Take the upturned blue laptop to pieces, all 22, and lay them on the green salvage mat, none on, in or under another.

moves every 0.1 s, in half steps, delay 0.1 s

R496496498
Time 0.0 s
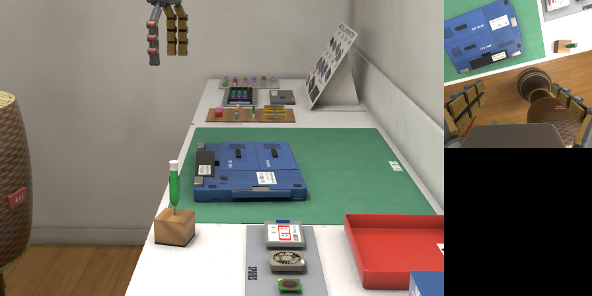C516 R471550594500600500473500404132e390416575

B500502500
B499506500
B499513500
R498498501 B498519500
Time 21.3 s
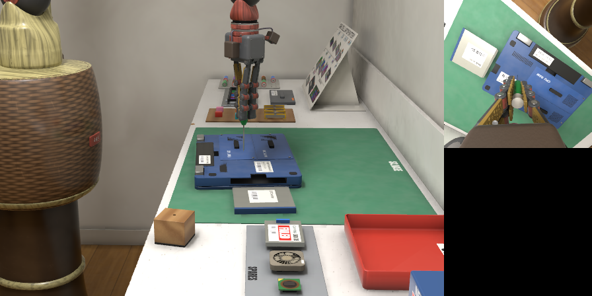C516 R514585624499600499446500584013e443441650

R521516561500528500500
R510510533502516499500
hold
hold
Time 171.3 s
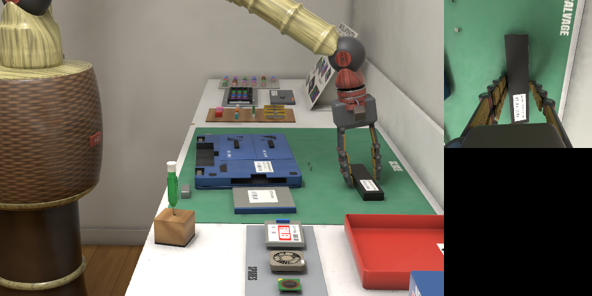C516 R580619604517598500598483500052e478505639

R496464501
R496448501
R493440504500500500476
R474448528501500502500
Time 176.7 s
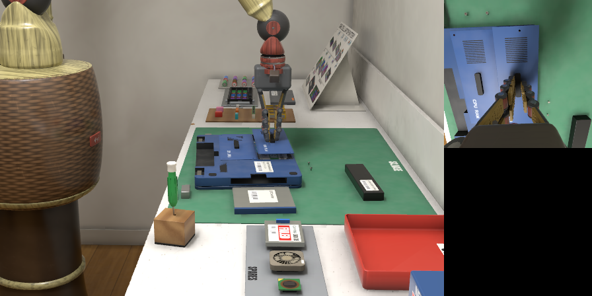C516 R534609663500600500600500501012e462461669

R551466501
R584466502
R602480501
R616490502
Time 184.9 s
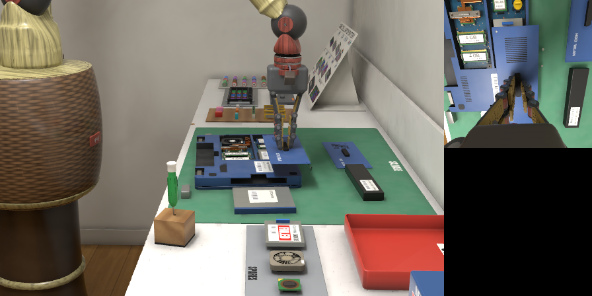C516 R540604622499600500600501500012e462464649

R566504405
R566508408499500496500
R561512415
R550522430
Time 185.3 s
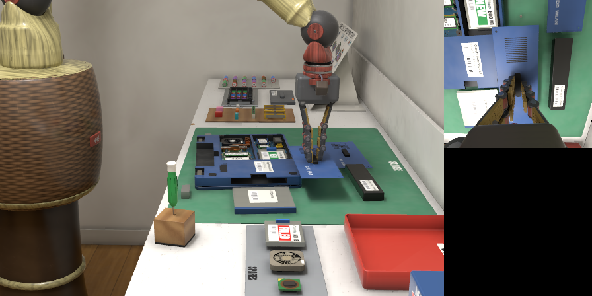C516 R554606603499600501600501500012e469479639

R539530447
R520540472
R506544492
R497538503
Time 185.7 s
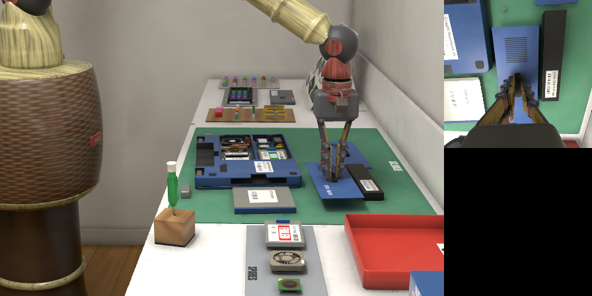C516 R561614593500600501600500500012e473496632

R495528504499500498510
R497514503500500500507
R497506503
hold
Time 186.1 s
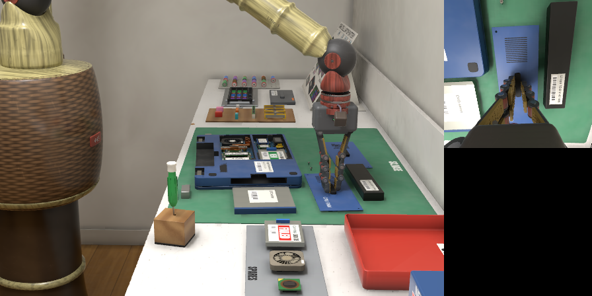C516 R561619593500600500600500500013e474501632

R497498503
hold
hold
hold
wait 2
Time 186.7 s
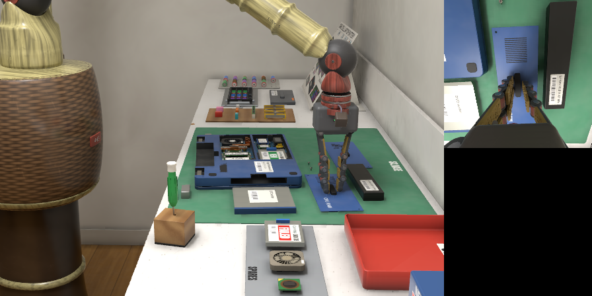C516 R561620593500600500600500500019e474502632

hold
R494496502
hold
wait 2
R498482501
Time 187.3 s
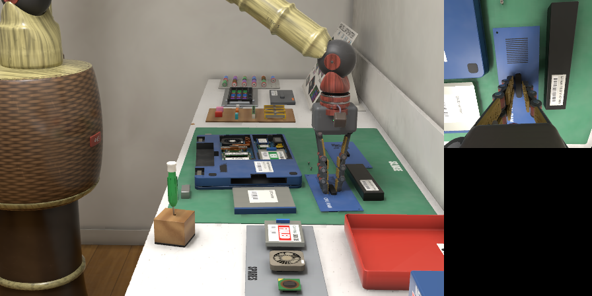C516 R560620593500600500600500500019e474501632

R497466503
R498448501
R492442507500500500512
R475446529
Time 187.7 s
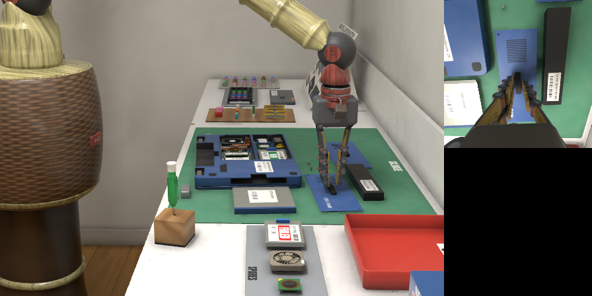C516 R561614593500600500600500500019e474497633

R456456559
R439468582
R433476593
R428484600
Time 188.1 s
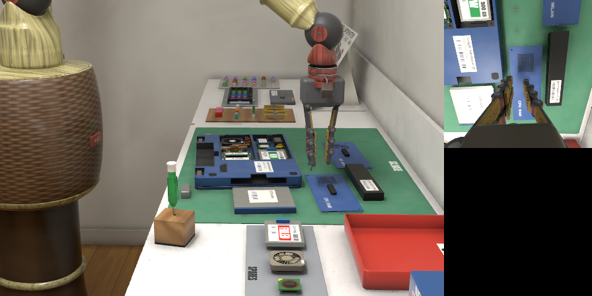C516 R553606604501600500600499500025e469480638

R428490600
R425494600
R425494600
R424496601
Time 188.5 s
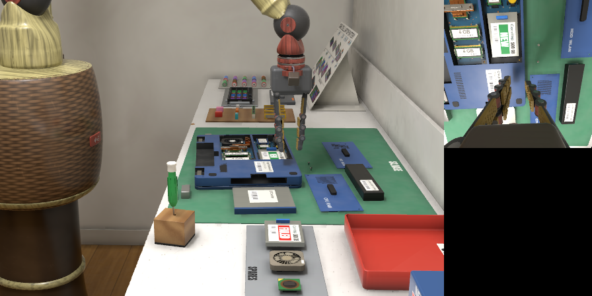C516 R539604625501600500600499500031e462464649

R426498601
R425502600
R427504598
R428510594
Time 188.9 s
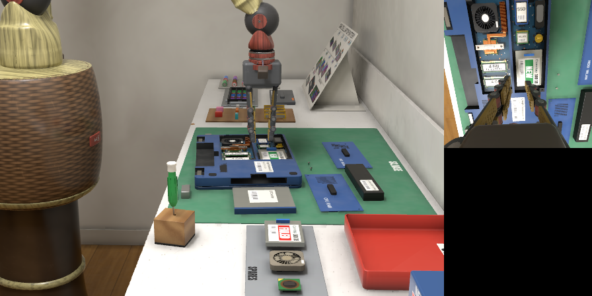C516 R524604646501600499600499500031e455454660

R436512585
R450516565
R466518543
R483514520
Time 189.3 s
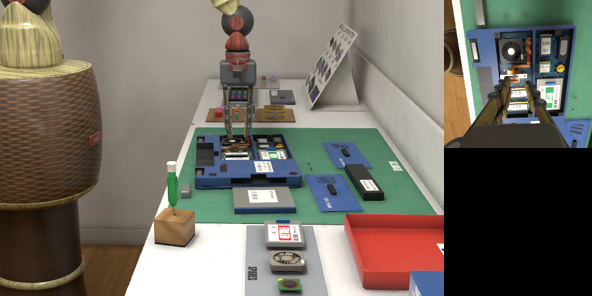C516 R511607664501600499600499500031e451450670

R494504505
hold
hold
hold
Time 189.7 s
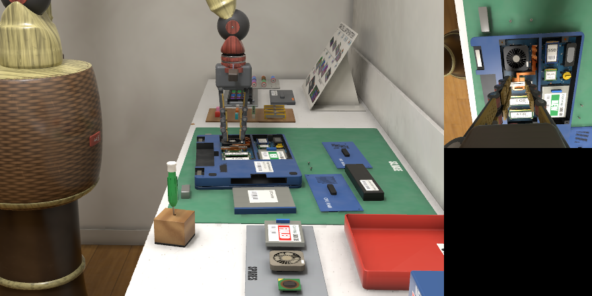C516 R509609667500600500600500500031e452451671

hold
hold
R500496497
hold
hold
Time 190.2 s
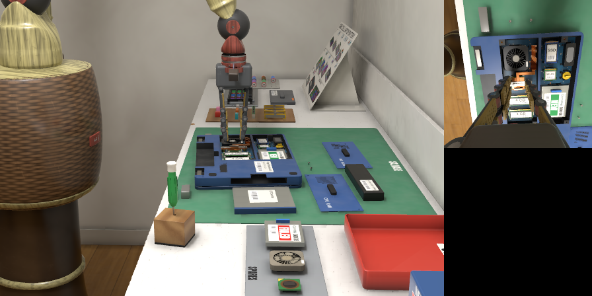C516 R509609667500600500600500500031e452451671

hold
R496510498
R496520498
R497524497500498500500
R499516498
